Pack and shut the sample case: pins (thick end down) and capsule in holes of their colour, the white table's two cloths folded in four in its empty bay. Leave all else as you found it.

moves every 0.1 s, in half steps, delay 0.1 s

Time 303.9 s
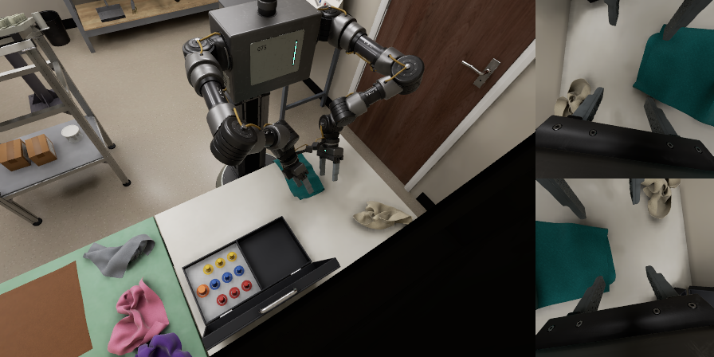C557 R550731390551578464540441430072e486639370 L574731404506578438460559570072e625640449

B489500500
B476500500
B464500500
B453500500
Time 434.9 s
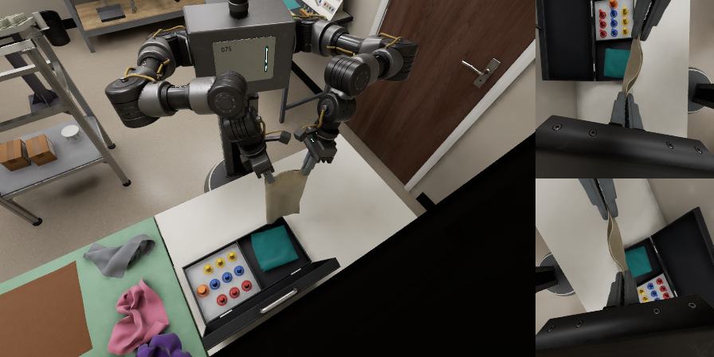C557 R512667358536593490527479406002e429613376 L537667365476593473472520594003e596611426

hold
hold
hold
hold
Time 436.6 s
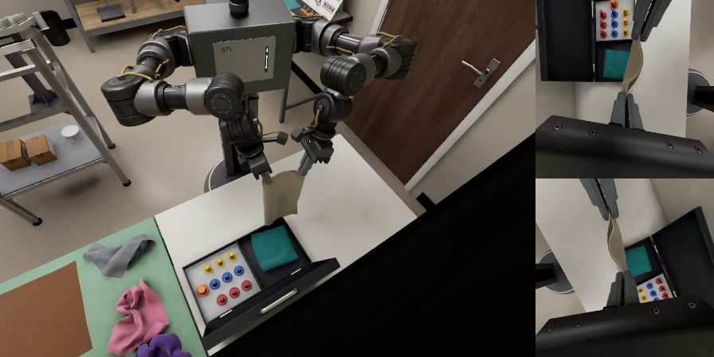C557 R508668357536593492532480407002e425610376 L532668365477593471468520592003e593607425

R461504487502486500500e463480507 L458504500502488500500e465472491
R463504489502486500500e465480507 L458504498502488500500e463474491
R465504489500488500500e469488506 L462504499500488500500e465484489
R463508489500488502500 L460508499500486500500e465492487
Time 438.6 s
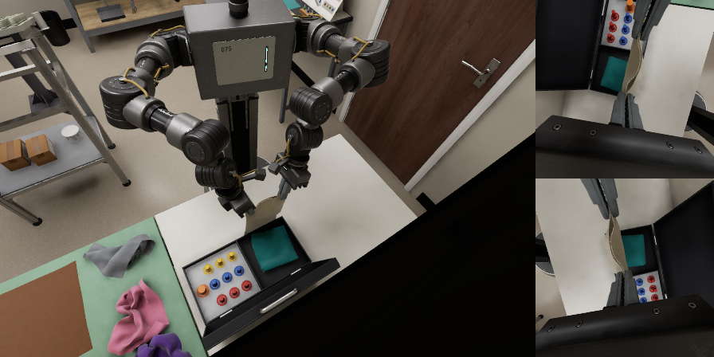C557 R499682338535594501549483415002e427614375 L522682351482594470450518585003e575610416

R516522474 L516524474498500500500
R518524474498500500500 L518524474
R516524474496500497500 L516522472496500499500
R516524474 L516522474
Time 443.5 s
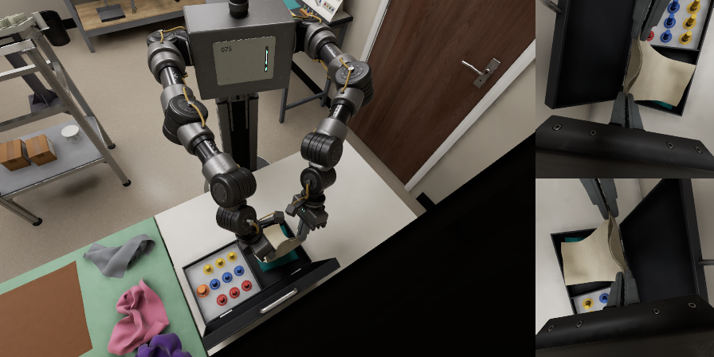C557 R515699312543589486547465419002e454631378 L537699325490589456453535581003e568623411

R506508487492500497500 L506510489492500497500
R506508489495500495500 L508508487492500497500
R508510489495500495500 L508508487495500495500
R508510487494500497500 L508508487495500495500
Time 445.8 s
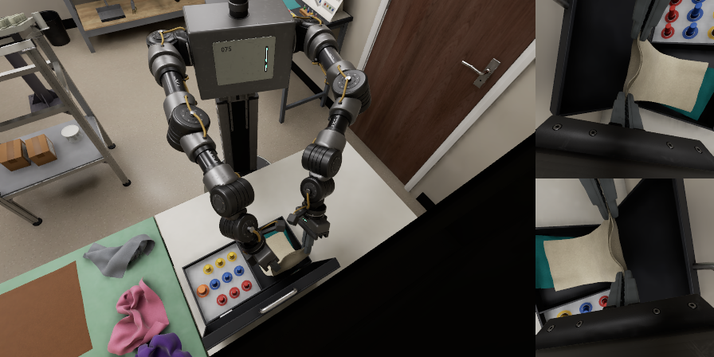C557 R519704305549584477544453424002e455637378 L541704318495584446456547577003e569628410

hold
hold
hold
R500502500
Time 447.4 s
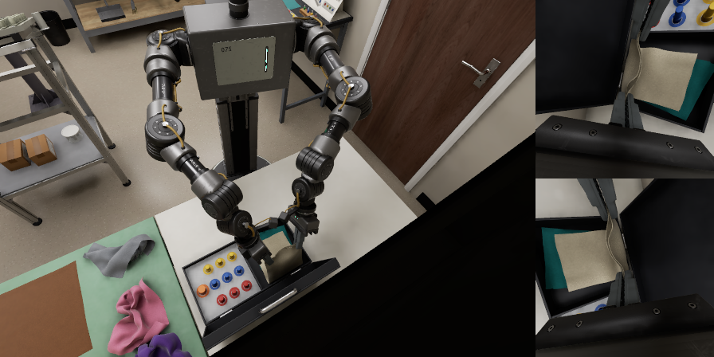C557 R513718315548585477544454422002e437643374 L536718328495585447456546577003e572634411

R487524522498500498500 L489524525
R487522524 L487524524498500498500
R487522524496500497500 L487522522496500497500
R487520522 L485520522
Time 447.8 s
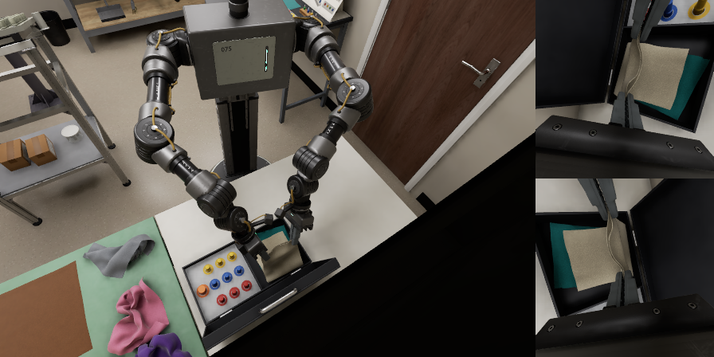C557 R511722319549584476543453423002e430645373 L533722332496584446457547577003e574636411

R487520520 L489518521
R490514515 L492514515
L495508507
R500502502498500500500
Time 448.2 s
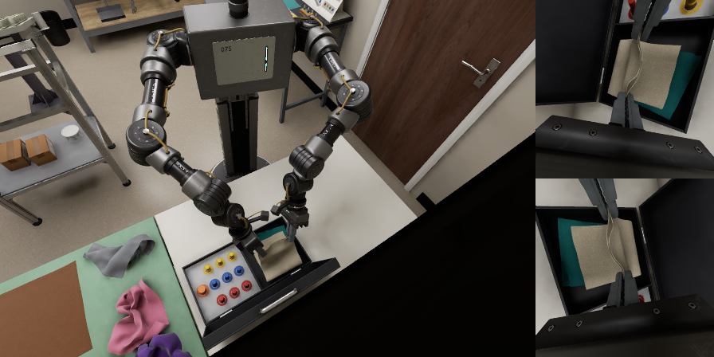C557 R509725322550583476543452423002e426647373 L532725335496584445457548576003e574638411

hold
R500500502
L500500502498500500500
hold
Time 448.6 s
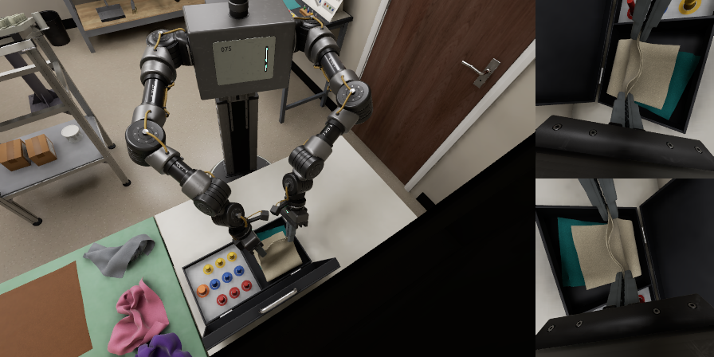C557 R509725322550583475543452424002e425647373 L531725335496583445457548576003e574638411

hold
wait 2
R497502504 L497502504
R495506509 L495506509
R492510515498500500500 L492510515498500498500
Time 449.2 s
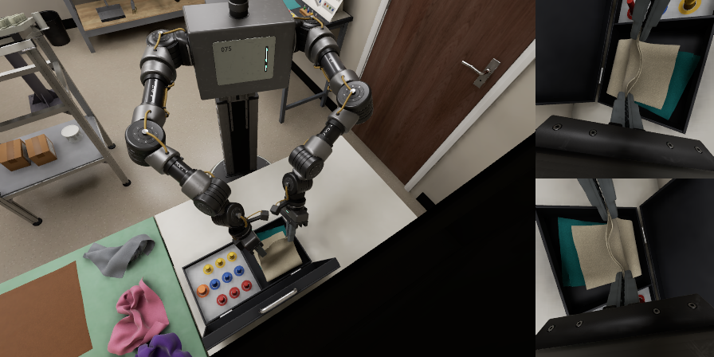C557 R509726323550583475543452424002e425648373 L531726335496583445457548576003e574639411

R489512519 L490510517
R489514519498500498500 L489512519
R490514517498500498500 L490514517498500500500
R492514515 L492516515496500497500
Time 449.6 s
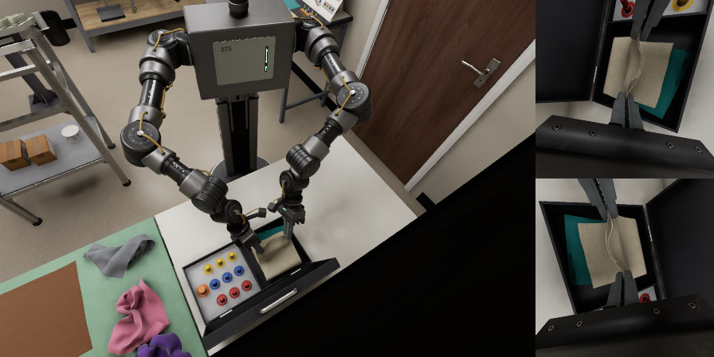C557 R507728326550582474542451424002e420650373 L529728339496583444457549576003e575640411

R492514513496500499500 L492516515
R492516513496500497500 L492516513496500497500
R492518513496500497500 L492516513
R492516511 L494516511496500499500e498506500
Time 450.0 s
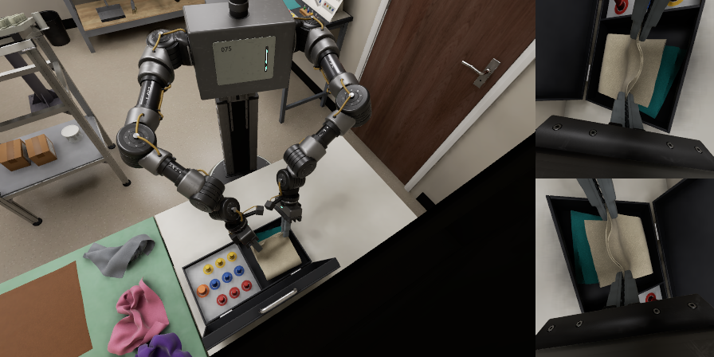C557 R505732329551581472542448425002e417652373 L527732342498582442458552575003e574643411

R495512509498500500500 L495512507
R497508506498500500500 L497506506
L499502504
hold
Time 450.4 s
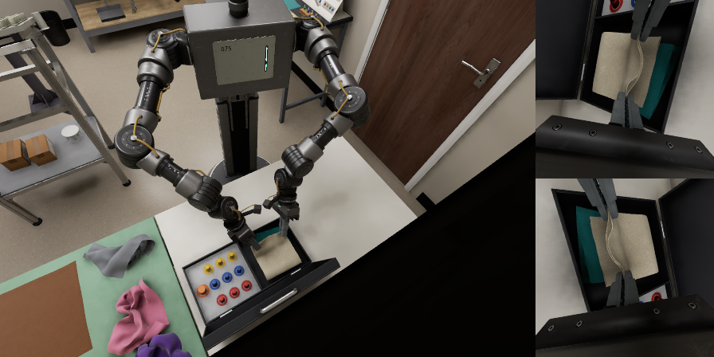C557 R504734330551581471542447426002e416654374 L527734343498581441458553574003e574643411

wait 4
L502500500
hold
hold
hold
R500504502 L498504502498500498500
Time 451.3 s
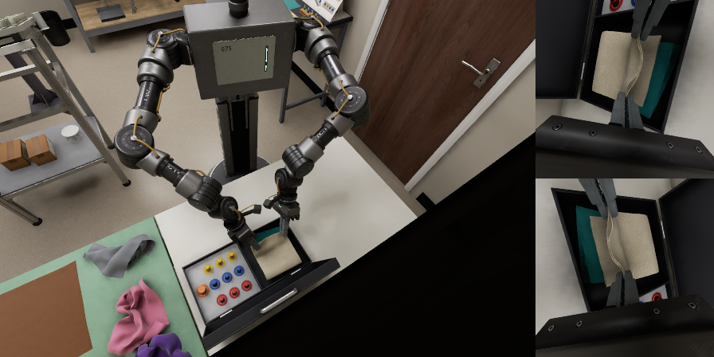C557 R504734330551581471542447426002e416654374 L527734343498581441458553574003e574643411

R497510504498500498500 L497510504
R497514506 L497514506498500498500
R497514504496500497500 L497514504498500500500
R500508502 L497510504
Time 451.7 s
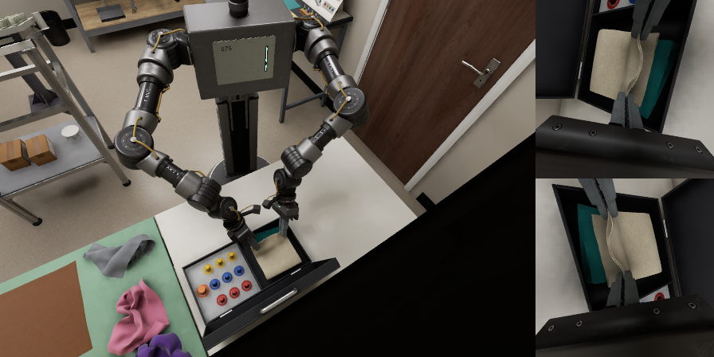C557 R504736331552580471541446426002e415656374 L526736344499580440458554573003e573645411

R498504502
hold
hold
R500500500 L500498500
R502500498500500500513 L502498498500500500513
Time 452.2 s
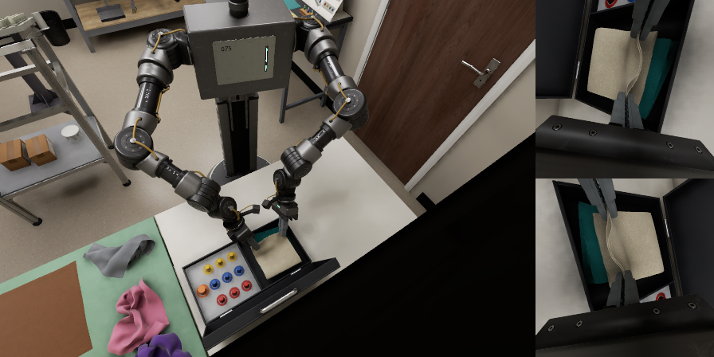C557 R504736331553580470541446427002e414656374 L526737344498580440458554573003e573646411

R505496495 L503496494
L505494495
R503496496 L503496496
hold
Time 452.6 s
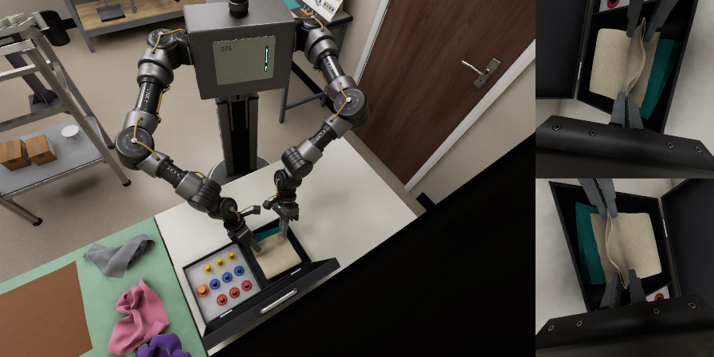C557 R504736330553580470541446427015e415656374 L527736343498580440458554573004e574645411

hold
hold
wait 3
R496494503 L499494504
R493488505 L499488508
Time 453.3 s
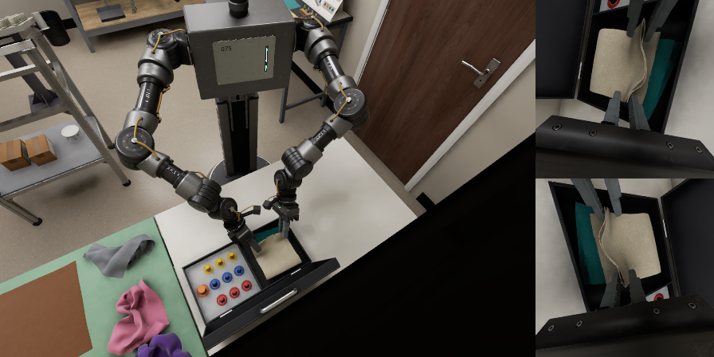C557 R504736331553580470541446427015e415656374 L527736343498580440458554573016e574645411

R489482507e488482496 L500480512
R485478508 L500478516
R483474510 L501476520
R485474510 L501476520
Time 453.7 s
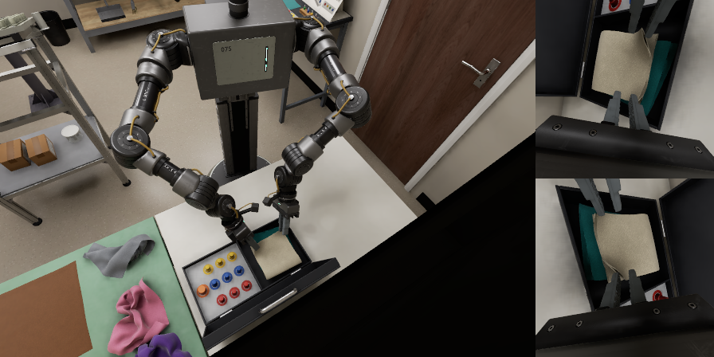C557 R502732332553580470541445427015e411652374 L527732346498580440458554573016e576642412

R485474508 L502474518
R485476508 L500476518e506476499
R487480508 L500480514
R489486507 L500486512
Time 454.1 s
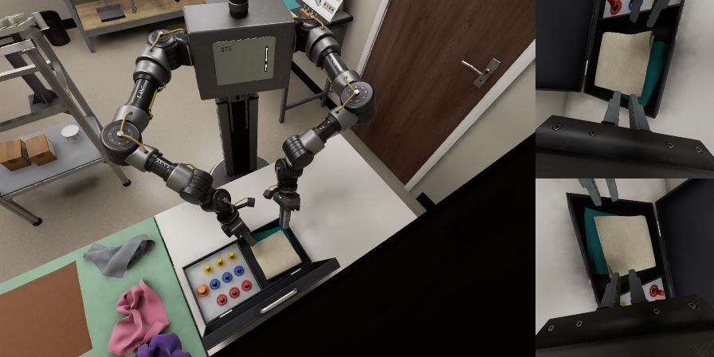C557 R499727333553580470541445427015e407649374 L527727350498580440458554573016e578638412

R496492503 L499492506
hold
R500500500
hold
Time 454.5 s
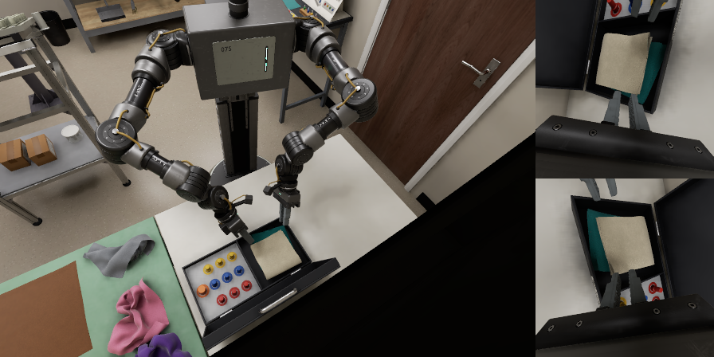C557 R498726334553580470541445427015e406648374 L527726351498580440458554573016e578637412

hold
R500492498 L505500505500500500503
R503484492500500502503 L511498512502500502509
R508470485498500502500 L518496519503502506500
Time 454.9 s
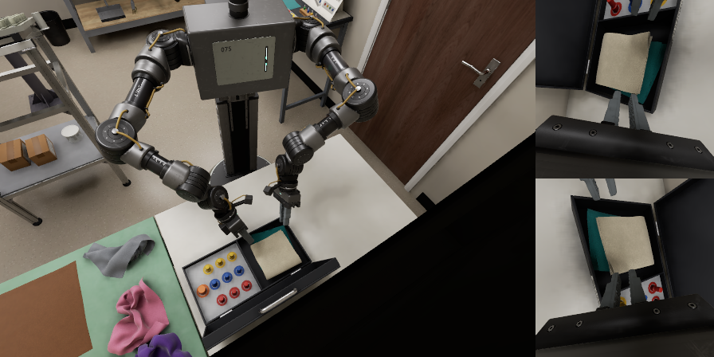C557 R498724333552580470541446427015e406648374 L528726352498580440458553573024e579637413

R511458481496502501504 L525494524503502508511
R515442476496504503500 L534494533505502511500
R518430470496504503500 L539492542506502513512
R519420464494504503500e529444496 L544490546506504515500e579490545
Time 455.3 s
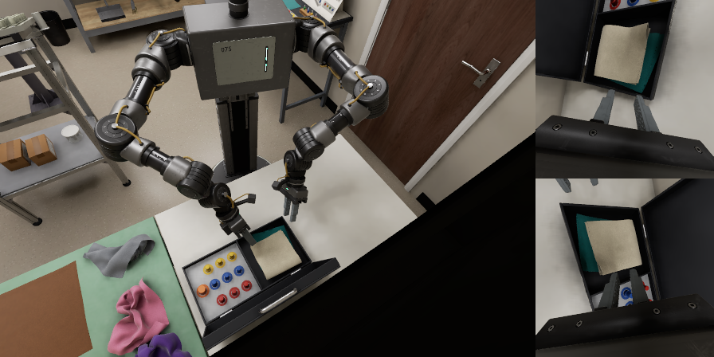C557 R501714329550580467541444428019e410641373 L534725358492582443456548576047e591636418

R515418462494504503505 L546490549506504517512e582492551
R515414460494504503500 L548490551508504517500e581494555
R515414460493504505500 L548492551508504517512e579498559
R517416462493504505500 L546490549506504517500
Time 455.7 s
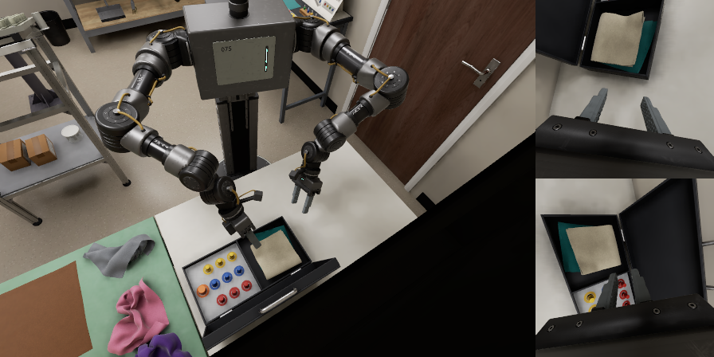C557 R504697321548579462540442429024e416630373 L543723367481583447453539579071e607635428

R517414460494504503504 L548490549506504517510
R517420462494504503500 L546488549506506517500
R517424466494504503500 L542490546506506515506
R514436472494504503500 L535492539506504513500
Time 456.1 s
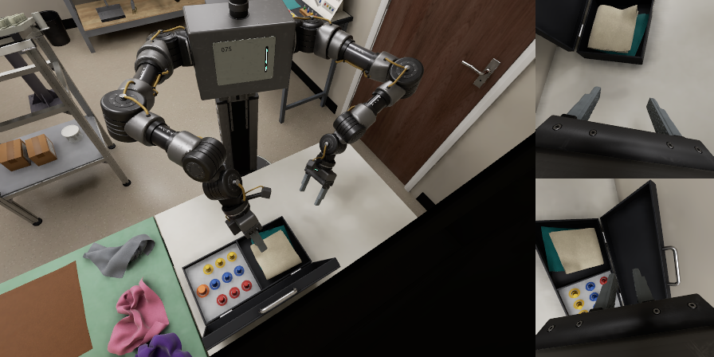C557 R507681313545579457540440431028e423621374 L553720377470582451451531582087e620636442

R511448477 L528494530505504511503
R504464482498502502500 L520496519
R502476486498502502500 L513498512501502504500
R501490494 L505498507
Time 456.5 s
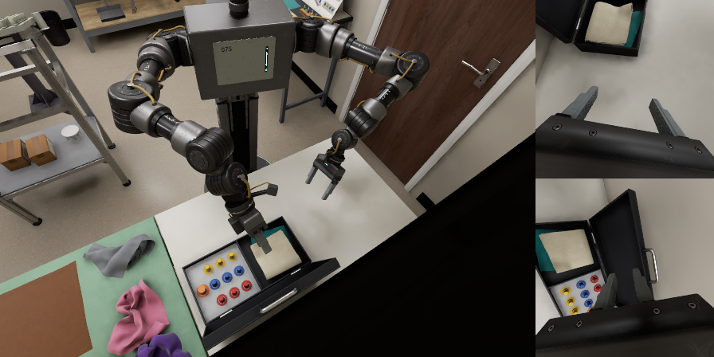C557 R509672309543578455539439431028e428616375 L557720382464581454451526584090e626636450

hold
R500500500 L502500500
hold
L500500500
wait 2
L498500500
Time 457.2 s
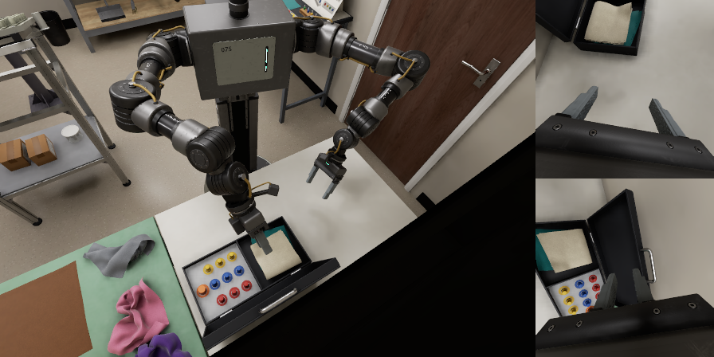C557 R509672309543578454539439432028e429616375 L558720382464581454452526584090e626636450

R496500499 L496500499
hold
hold
hold
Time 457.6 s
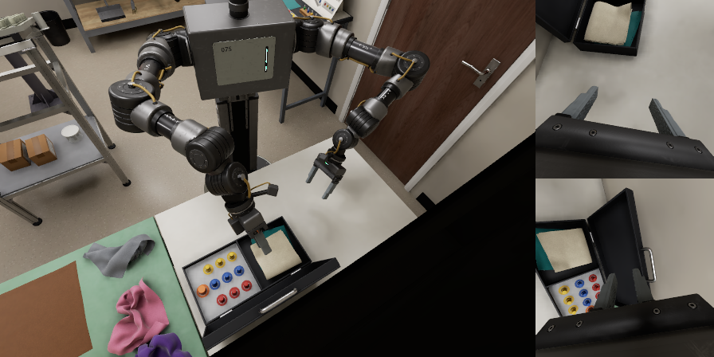C557 R509672309543578454539439432028e428616375 L557720382464581454452526584090e626636450

B501500501
B509500501
B524500500
B538500499
B545500498
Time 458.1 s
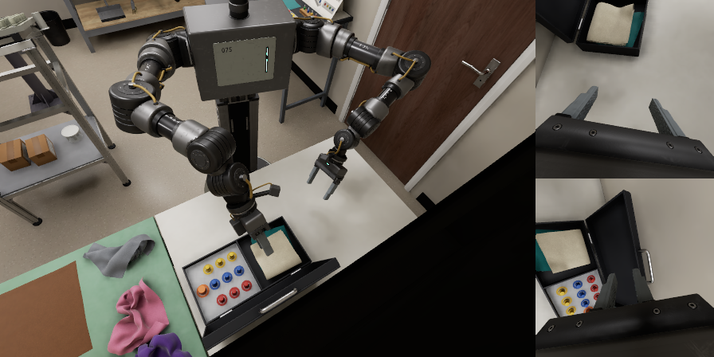C557 R512671302543578454540438432028e431616366 L560719375464581453451527583090e629636442

B542500497
B532500497
B515500498
hold
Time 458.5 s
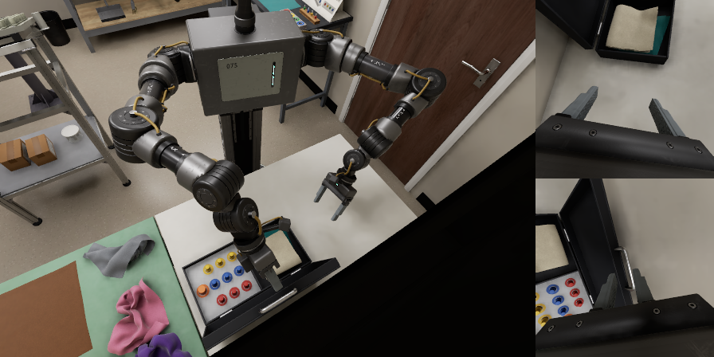C557 R516674285542579455540440431028e434616354 L564721359464581455451525584090e632636428

hold
hold
hold
hold
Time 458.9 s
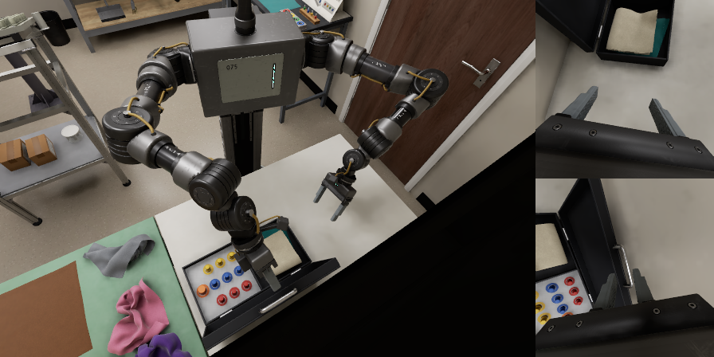C557 R513670290543578454539438432028e433615354 L562718363464581453452527583090e632636429

hold
hold
hold
hold
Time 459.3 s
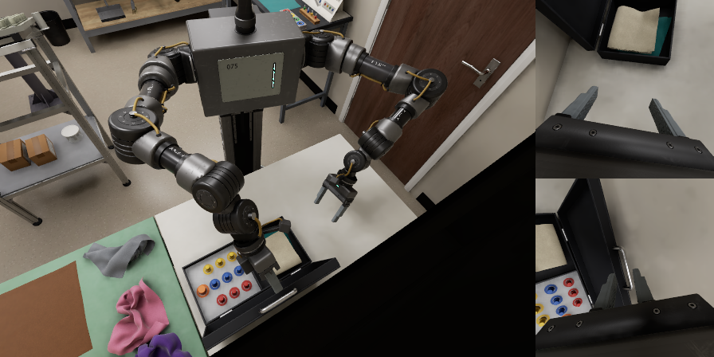C557 R515674286542579455540439431028e434616354 L564720360464581454451525584090e632636429

hold
R503506492502500502500
R509518481501502504495
R513524476503504508500
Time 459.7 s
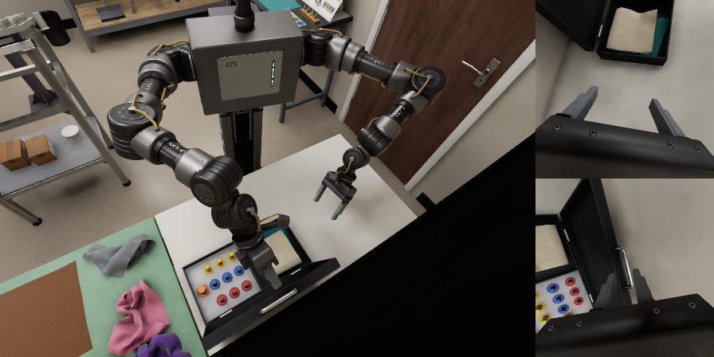C557 R515673287542579455540439431028e437616354 L563719361464581454452526584090e632636429

R513524476503504510496
R513526476503504510500
R513530476501504508500
R513532476
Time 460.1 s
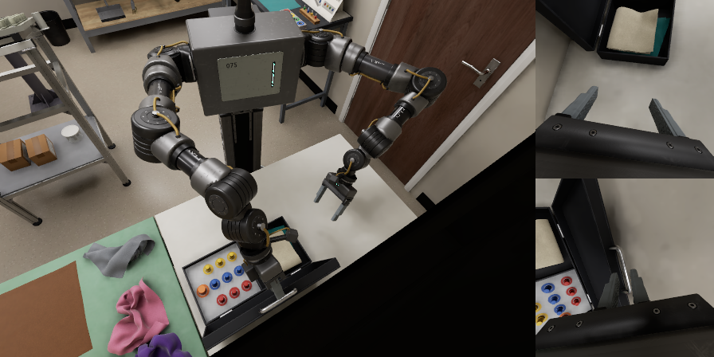C557 R518678282536582455542443429021e450619356 L563719361464581454451526584090e632636429

R511530479
R506524485
R503514490
R503508496
